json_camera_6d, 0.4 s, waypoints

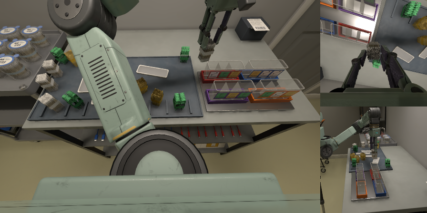R 165 -221 412, 0 50 86, -96 25 -15, 38. Base. Head -1 60. Camera 433, 0 -50 -87
{"arm": {"position": [0.165, -0.221, 0.412], "rotation": [0.285, 0.829, -0.481, -0.958, 0.245, -0.146], "gripper": 0.038}, "base": [0.000, 0.000, 0.000], "head": [-0.019, 1.046]}

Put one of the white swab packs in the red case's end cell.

{"arm": {"position": [0.217, -0.210, 0.415], "rotation": [0.029, 0.864, -0.503, -1.000, 0.026, -0.013], "gripper": 0.036}, "base": [0.000, 0.000, 0.000], "head": [-0.022, 1.044]}
